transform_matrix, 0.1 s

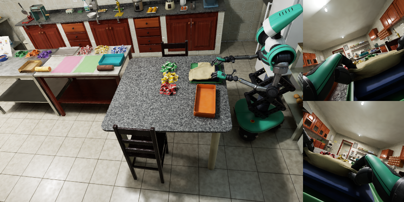R 538 -147 843, 71 36 -60, 65 -3 76, 1, tips 20 40 124, 22 57 127, 5 55 125, -13 51 122, -27 50 110. L 553 45 849, 70 -41 -59, -64 3 -77, 1, tips 10 -40 123, 23 -54 126, 5 -60 127, -13 -50 123, -27 -50 109. Base. Camera 796 1750 2109, 19 -71 -68, -98 -14 -13
right matrix: -0.260 0.651 0.713 0.538 0.932 -0.025 0.362 -0.147 0.254 0.759 -0.600 0.843; gripper: 0.001; thumb: 0.020 0.040 0.124; index: 0.022 0.057 0.127; middle: 0.005 0.055 0.125; ring: -0.013 0.051 0.122; little: -0.027 0.050 0.110
left matrix: -0.334 -0.636 0.696 0.553 -0.912 0.032 -0.408 0.045 0.237 -0.771 -0.591 0.849; gripper: 0.001; thumb: 0.010 -0.040 0.123; index: 0.023 -0.054 0.126; middle: 0.005 -0.060 0.127; ring: -0.013 -0.050 0.123; little: -0.027 -0.050 0.109
base: 0.000 0.000 0.000

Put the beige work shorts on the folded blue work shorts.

right matrix: -0.264 0.608 0.749 0.524 0.934 -0.032 0.355 -0.146 0.240 0.793 -0.560 0.835; gripper: 0.000; thumb: 0.020 0.076 0.103; index: 0.019 0.032 0.115; middle: 0.005 0.045 0.120; ring: -0.012 0.047 0.120
left matrix: -0.342 -0.590 0.731 0.540 -0.914 0.029 -0.405 0.045 0.218 -0.807 -0.550 0.842; gripper: 0.000; thumb: 0.020 -0.076 0.104; index: 0.019 -0.031 0.115; middle: 0.005 -0.045 0.120; ring: -0.013 -0.049 0.122
